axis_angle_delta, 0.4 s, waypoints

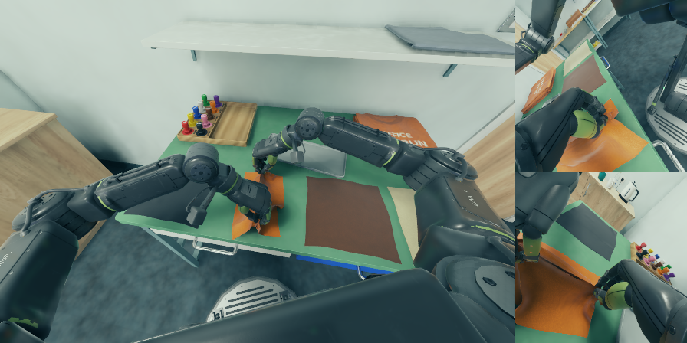R 464 -116 54, 1 3 -100, 42 91 3, 0, tips 19 47 122, 20 60 126, 3 50 124, -13 48 122, -28 50 109. L 300 -55 54, 0 -2 -100, 35 94 -2, 0, tips 20 -49 121, 22 -63 125, 7 -51 126, -12 -51 122, -28 -53 109. Base. Head -12 50. Camera 98 -17 500, 63 -13 -77, -21 -98 0

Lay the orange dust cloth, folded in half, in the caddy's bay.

right position: -0.1 -0.1 2.0; rotation: 0.73 -0.50 -0.47 7.9; thumb: 0.1 2.8 -1.6; index: -0.1 -2.5 -1.1; middle: 0.1 -0.7 -0.4; ring: 0.0 0.0 0.0; little: 0.0 0.0 0.0
left position: 0.0 0.1 1.9; rotation: -0.82 0.25 0.52 6.0; thumb: -0.1 -2.5 -1.5; index: -0.2 1.9 -0.7; middle: -0.2 1.1 -0.6; ring: 0.0 0.0 0.0; little: 0.0 0.0 0.0
base: 0.0 0.0 0.0
